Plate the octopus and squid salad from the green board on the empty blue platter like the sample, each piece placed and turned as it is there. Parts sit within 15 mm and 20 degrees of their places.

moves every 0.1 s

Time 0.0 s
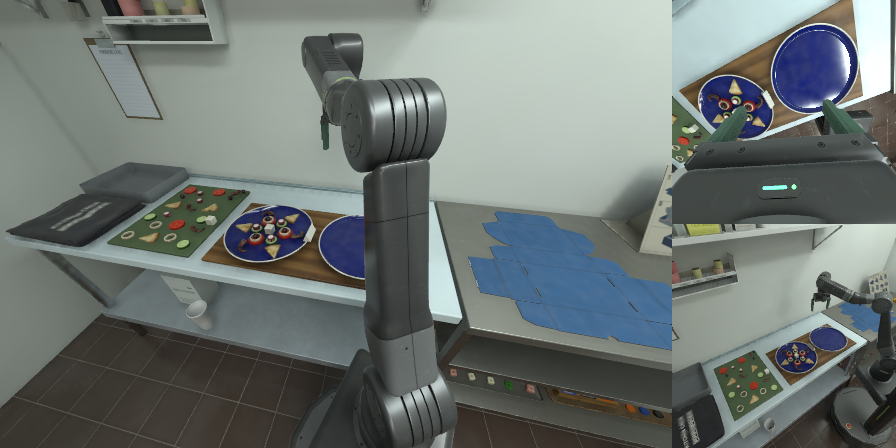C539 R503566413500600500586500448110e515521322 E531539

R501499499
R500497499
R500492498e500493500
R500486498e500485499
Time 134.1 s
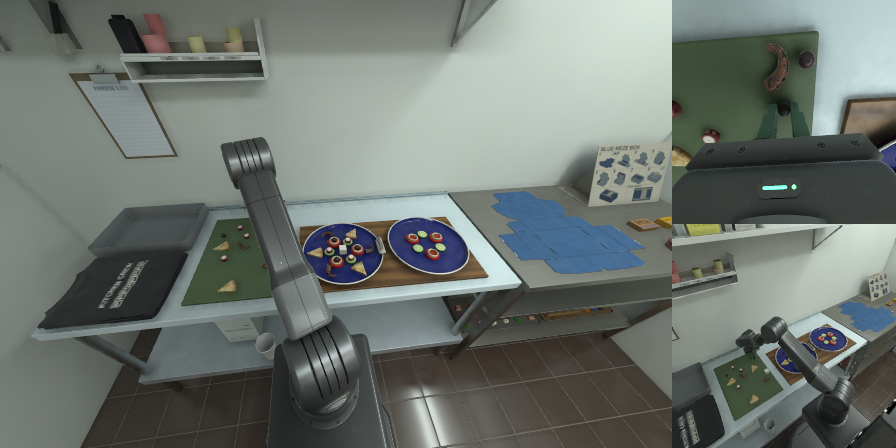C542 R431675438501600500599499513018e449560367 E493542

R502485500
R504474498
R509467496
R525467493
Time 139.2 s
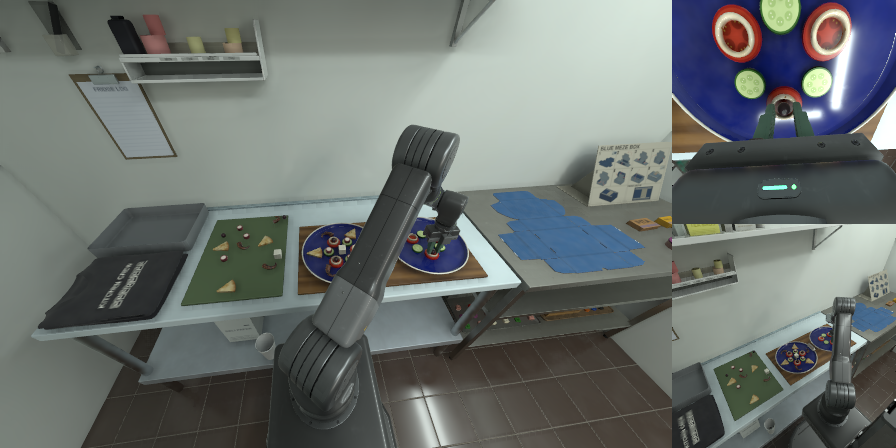C542 R594670397500600500599500513025e541549353 E493542

hold
hold
R499493499
R498487499
R490479500
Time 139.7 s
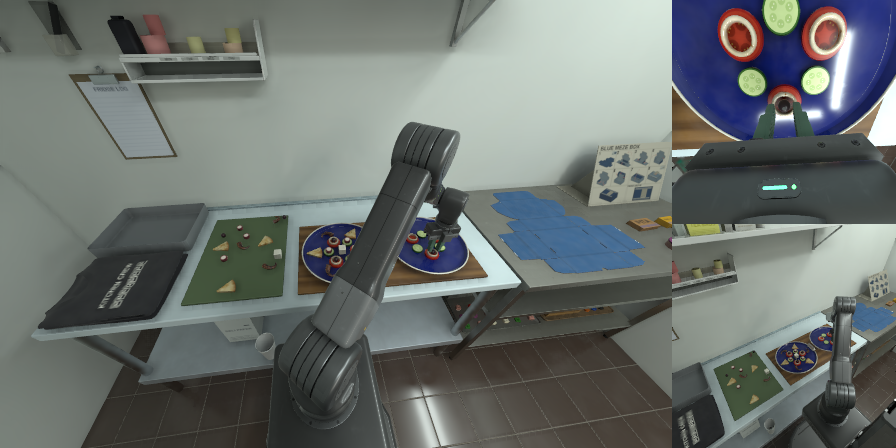C542 R593667397500600500599500513025e540547352 E493542

R480475501500500500504
R463480504
R448488505
R440494507
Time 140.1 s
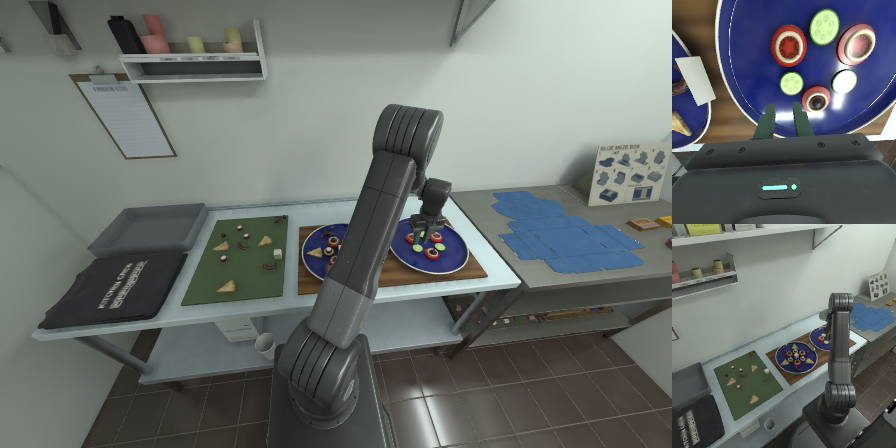C542 R575659399500600500599500513027e529539349 E493542

R438498507
R438499507
R438499507
R438499506
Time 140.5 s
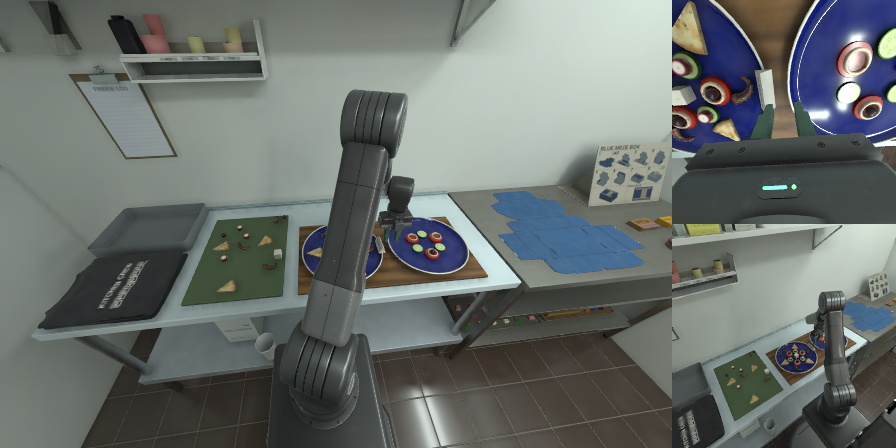C542 R548659403500600500599500513029e514533350 E493542

R438499506
R437499507
R437499507
R438499507
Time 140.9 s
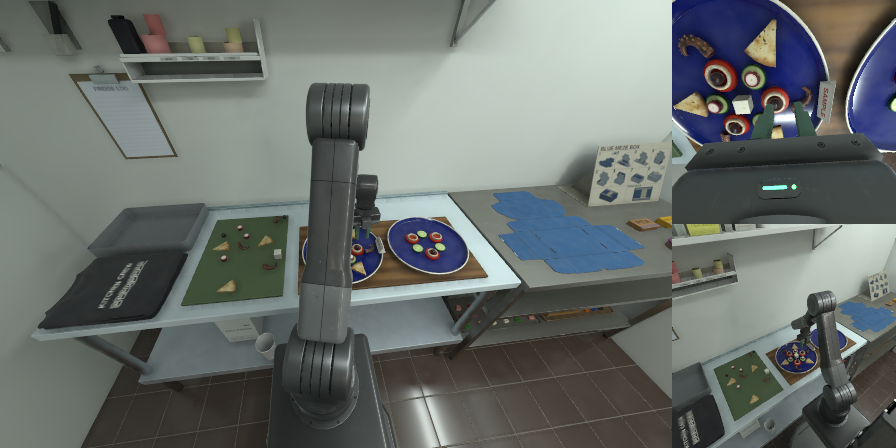C542 R520659406501600500599499513029e500531349 E493542

R438499506
R438499507
R438499507
R439499507
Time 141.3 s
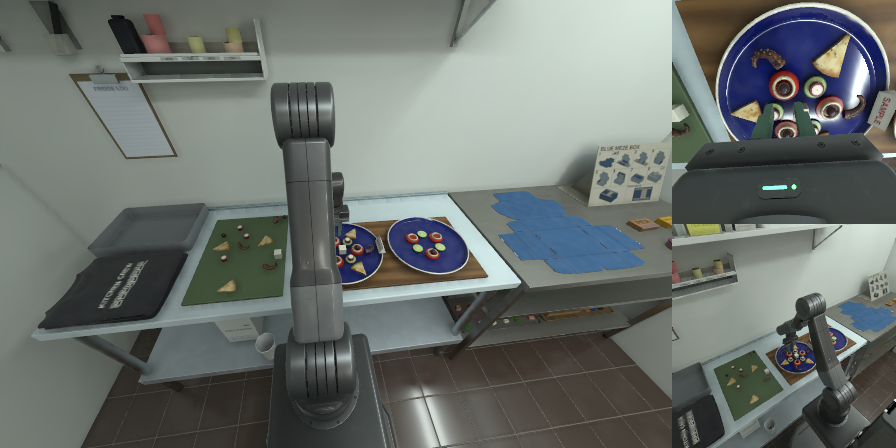C542 R492659409501600500599499513029e485530349 E493542

R439499508
R438499508
R438500507
R439500507
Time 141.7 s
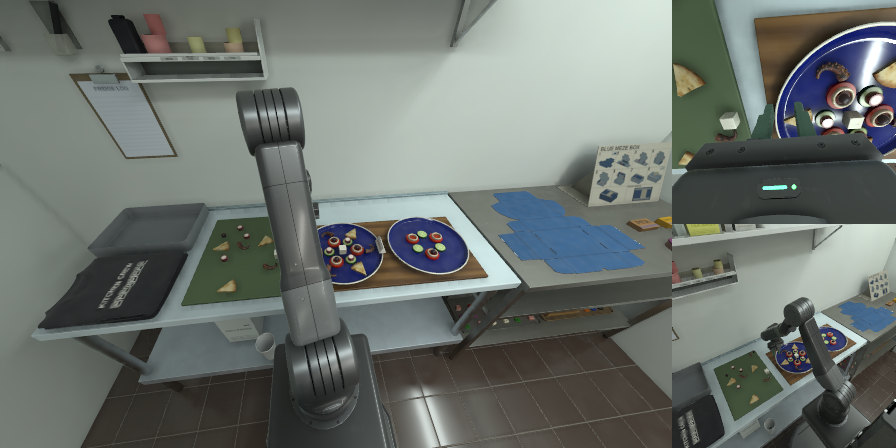C542 R465659413501600500599499513029e471532349 E493542

R439499507
R439499507
R439499507
R439499507
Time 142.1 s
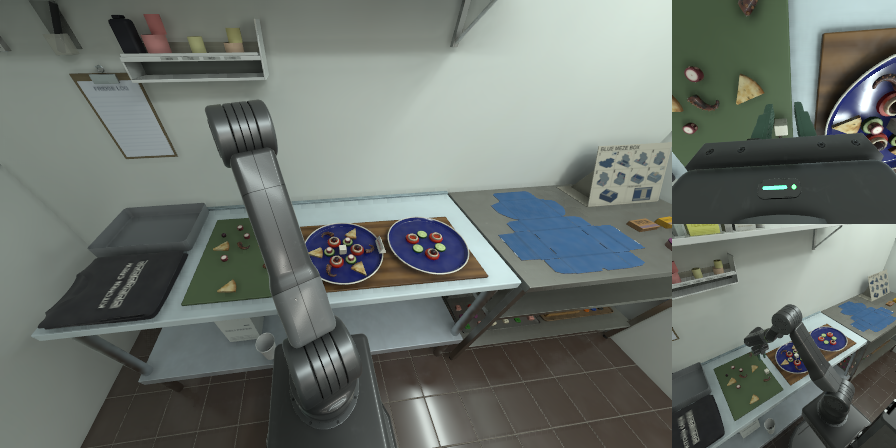C542 R437659416501600500599499513029e458537350 E493542

R439499507
R439500507
R439500507
R439499507
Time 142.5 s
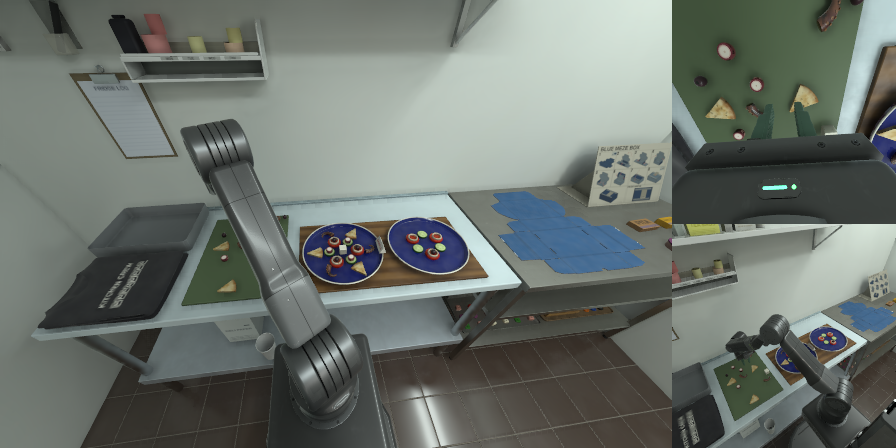C542 R410659420501600500599499513029e444546351 E493542

R440500507
R440503507
R442506507
R450513506
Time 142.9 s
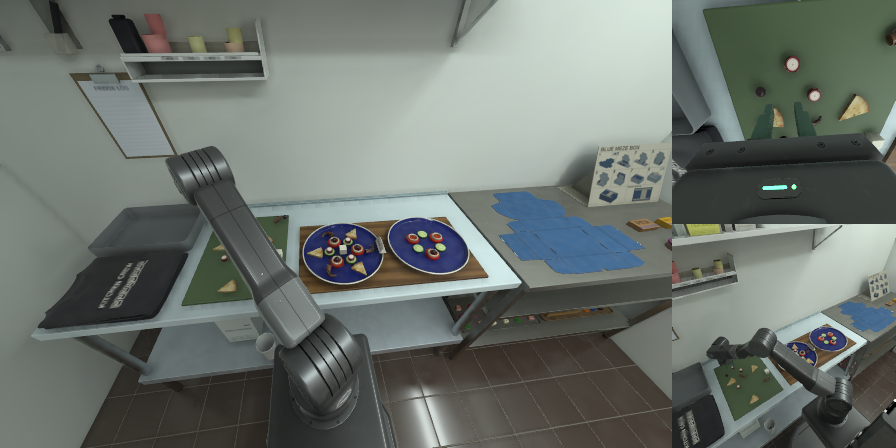C542 R383661423501600500599499513029e430560352 E493542

R462519504
R479521502
R493518501
R500510500
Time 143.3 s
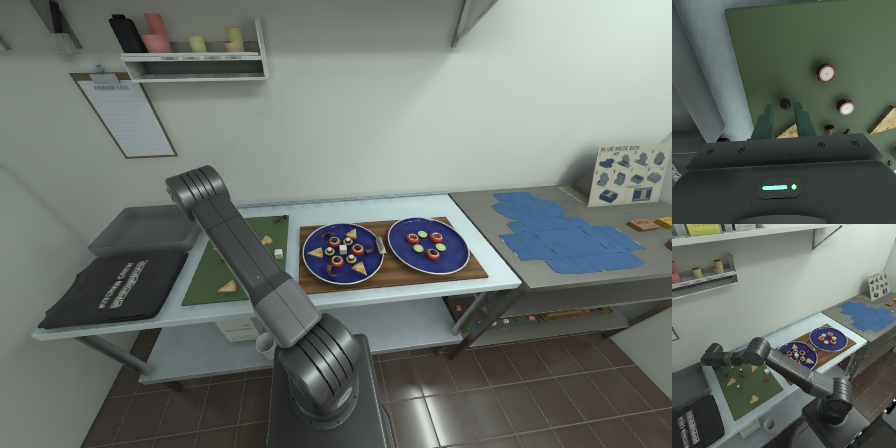C542 R375670424501600500599500513029e423572354 E493542

hold
hold
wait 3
R502499500
R503499500
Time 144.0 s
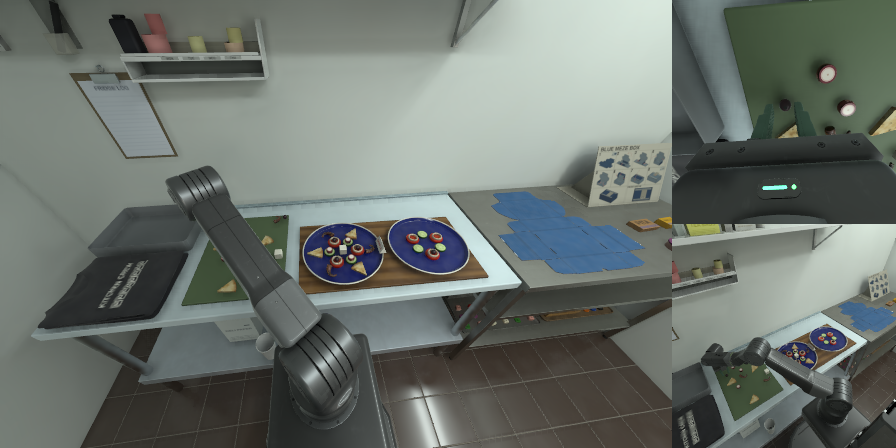C542 R375670424500600500599500513029e422572355 E493542

R503499499
hold
hold
R501505499
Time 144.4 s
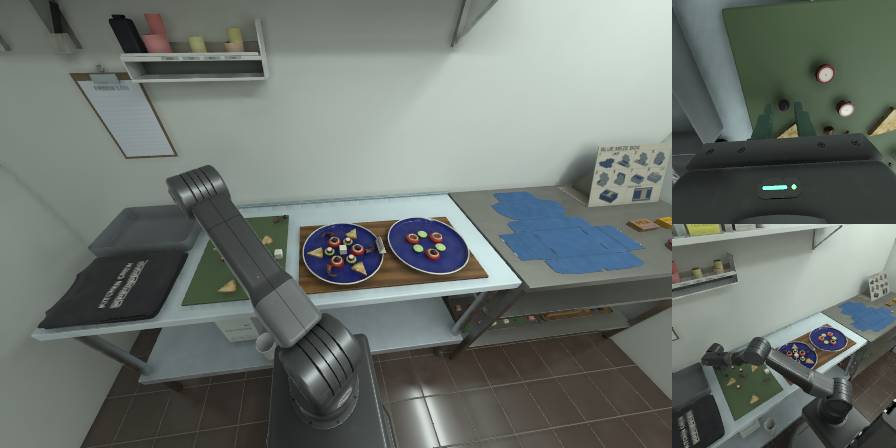C542 R375670424500600500599500513029e423572355 E493542

R501510498
R501510498
R501506499
R501503500
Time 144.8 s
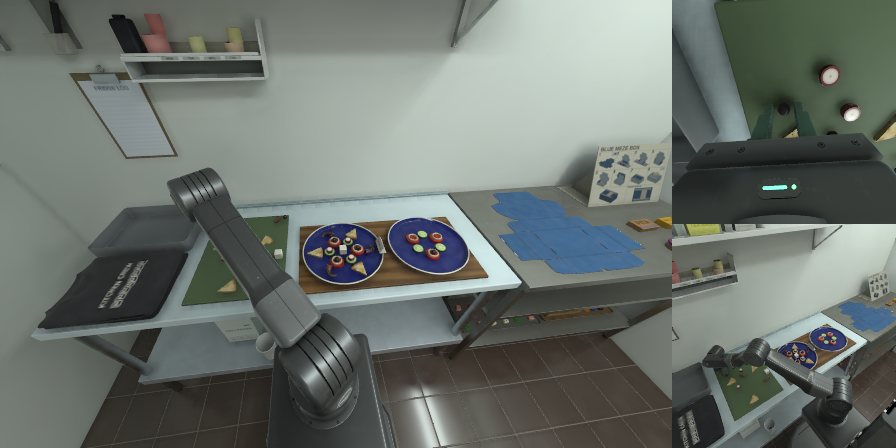C542 R375675424500600500599500513029e422574355 E493542

hold
R501499499
R501499499500500500497
hold
R501499499
hold
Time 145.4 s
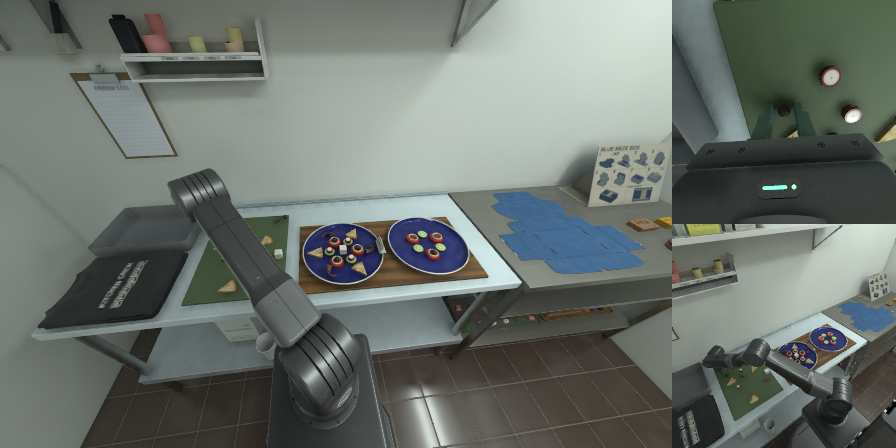C542 R375675424500600500599500513027e422574355 E493542

R501498499500500500497
hold
R501499499500500501497
hold
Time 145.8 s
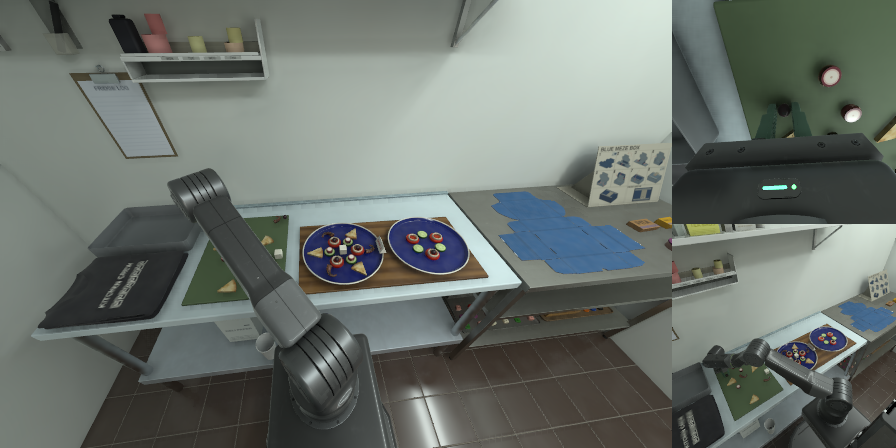C542 R375675424500600500599500513021e422574355 E493542

R501499499500500500497
hold
R501499499501500500497
hold
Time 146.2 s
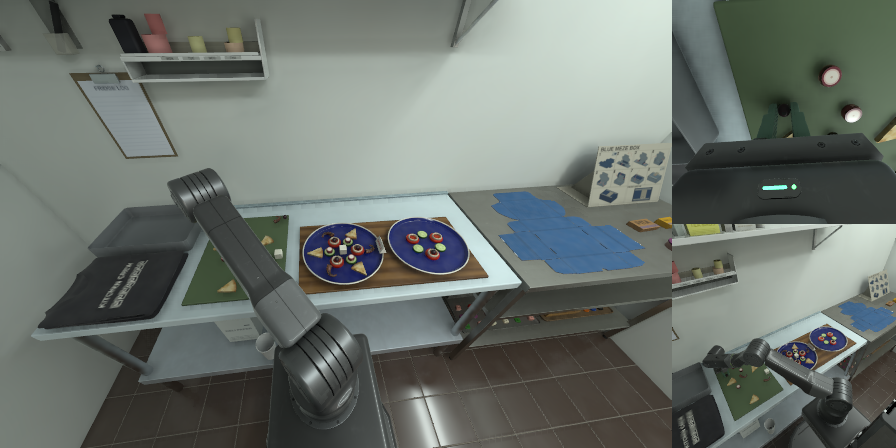C542 R375675424500600500599500513018e422574355 E493542

R501499499500500500500
R501499500
hold
hold
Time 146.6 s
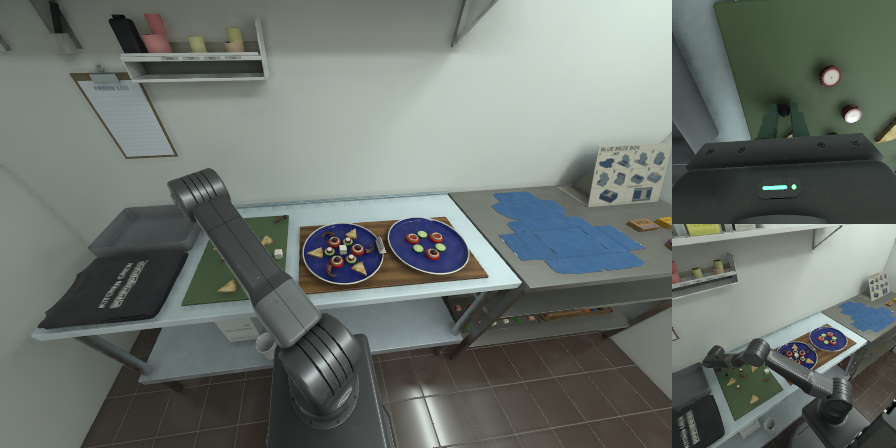C542 R375675424500600500599500513017e422574355 E493542

hold
R501493499
R502485499
R503474499
R508467499
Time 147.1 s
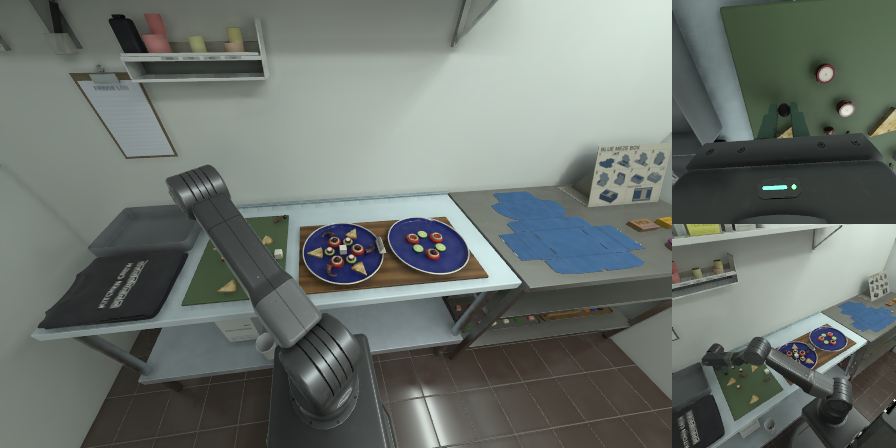C542 R376669424500600500599500513017e423570354 E493542

R524467499
R541473499
R553483498
R560492497
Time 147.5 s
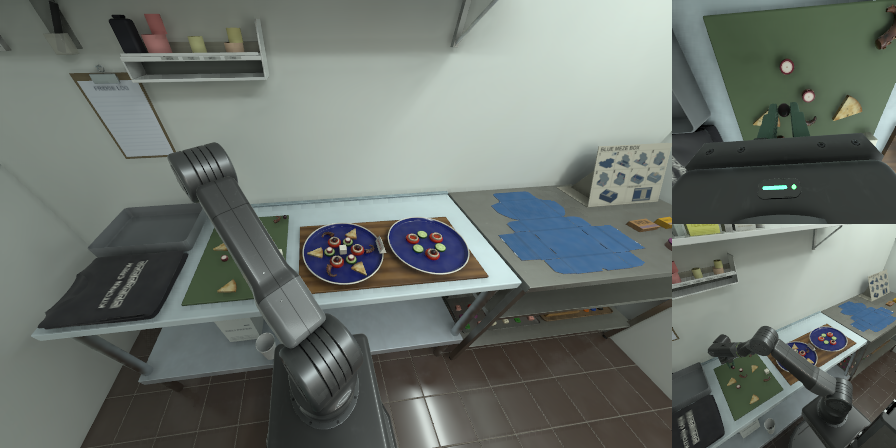C542 R392658424500600500599500513017e433556352 E493542

R563497497
R563499497
R562499497
R562499497
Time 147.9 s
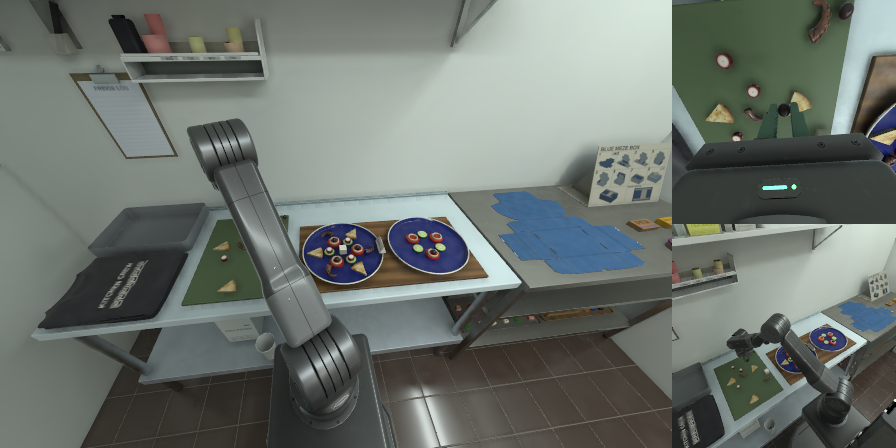C542 R419657423500600500599500513017e447545352 E493542

R563499497
R563499497
R562499497
R562500498
